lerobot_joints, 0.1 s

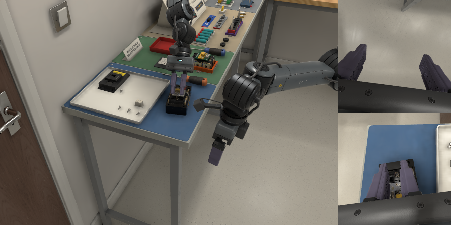R joints 48 59 -98 110 -8 -23 -116, 424 -169 84, 46 45 -76, 70 -71 0, 22. L joints 12 -5 -12 90 31 -100 100, 500 146 109, 5 -14 -99, -89 -46 2, 94. Torso joints 626. Base. Camera 954 566 742, -43 -64 -64, -82 57 -1
{"right_j1.pos": 47.8, "right_j2.pos": 59.3, "right_j3.pos": -97.8, "right_j4.pos": 110.4, "right_j5.pos": -7.7, "right_j6.pos": -22.9, "right_j7.pos": -115.7, "right_grip.pos": 24, "left_j1.pos": 12.2, "left_j2.pos": -4.9, "left_j3.pos": -11.9, "left_j4.pos": 90.4, "left_j5.pos": 30.5, "left_j6.pos": -100.3, "left_j7.pos": 100.5, "left_grip.pos": 100, "t1.pos": 626.2, "forward.pos": 0.0, "left.pos": 0.0, "turn_left.pos": 0.0}

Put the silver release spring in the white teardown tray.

{"right_j1.pos": 46.8, "right_j2.pos": 57.9, "right_j3.pos": -98.1, "right_j4.pos": 108.3, "right_j5.pos": -6.5, "right_j6.pos": -22.4, "right_j7.pos": -116.5, "right_grip.pos": 24, "left_j1.pos": 12.3, "left_j2.pos": -4.9, "left_j3.pos": -11.9, "left_j4.pos": 90.4, "left_j5.pos": 30.5, "left_j6.pos": -100.3, "left_j7.pos": 100.5, "left_grip.pos": 100, "t1.pos": 626.3, "forward.pos": 0.0, "left.pos": 0.1, "turn_left.pos": 0.0}
